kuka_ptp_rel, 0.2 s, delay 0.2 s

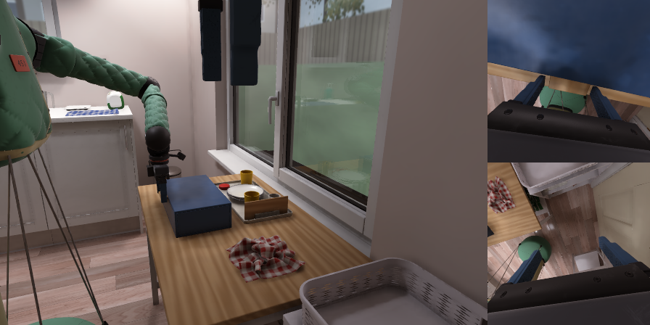R joints -53 83 72 110 92 -109 13, 524 -716 532, 0 0 -100, 0 -100 0, 110. L joints 69 42 -108 127 58 -76 97, 486 94 96, 0 0 -100, 9 -100 0, 87. Torso joints 722. Base. Camera 447 -1022 531, 29 92 -28, 95 -30 0

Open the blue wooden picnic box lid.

L: PTP_REL {A1 -0.08, A2 0.22, A3 0.06, A4 -0.01, A5 -0.12, A6 0.42, A7 -0.21}
L: GRIP(83.2)
